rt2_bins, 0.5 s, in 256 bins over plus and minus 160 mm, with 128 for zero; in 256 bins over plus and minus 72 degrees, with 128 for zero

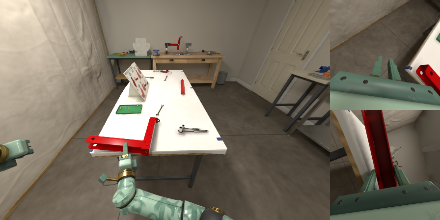R 519 198 52, 95 30 -1, 4 -10 99, 49. L 424 531 158, 55 38 -74, 58 -81 1, 17. Base. Head 0 35. Camera 179 1 531, 82 0 -58, 0 -100 0

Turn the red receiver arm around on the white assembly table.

0 127 131 114 114 127 128 165 128 128 128 128 128 128 215 128 128 128 128 128
